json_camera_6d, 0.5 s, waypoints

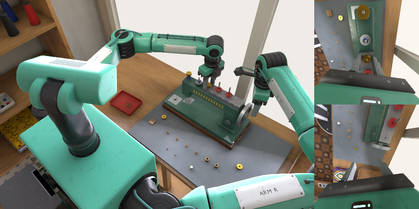R 372 6 927, 6 64 76, 32 -74 59, 68. L 239 -95 1126, 5 64 76, 83 -46 33, 34. Base. Camera 1068, -6 -64 -76
{"right": {"position": [0.372, 0.006, 0.927], "rotation": [-0.944, -0.209, 0.255, 0.324, -0.738, 0.592], "gripper": 0.068}, "left": {"position": [0.239, -0.095, 1.126], "rotation": [-0.562, -0.612, 0.556, 0.825, -0.460, 0.329], "gripper": 0.034}, "base": [0.000, 0.000, 0.000]}

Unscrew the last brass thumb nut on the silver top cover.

{"right": {"position": [0.372, 0.006, 0.927], "rotation": [-0.946, -0.199, 0.255, 0.316, -0.739, 0.596], "gripper": 0.068}, "left": {"position": [0.239, -0.096, 1.125], "rotation": [0.506, -0.675, 0.537, 0.861, 0.357, -0.363], "gripper": 0.034}, "base": [0.000, 0.000, 0.000]}
